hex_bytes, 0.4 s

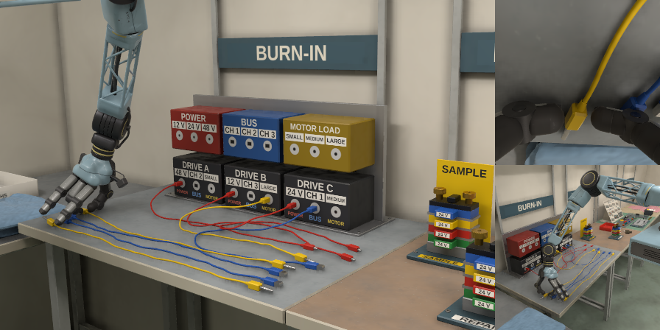R -468 473 1724, -36 92 12, -50 -8 -86, 23, tips 0 -24 157, 30 125 156, 0 22 160, -30 124 157. Camera 1330, -1 20 98, 100 3 0

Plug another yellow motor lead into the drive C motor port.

7FF800800800800800EA380083A8048008008008007C2800800800800
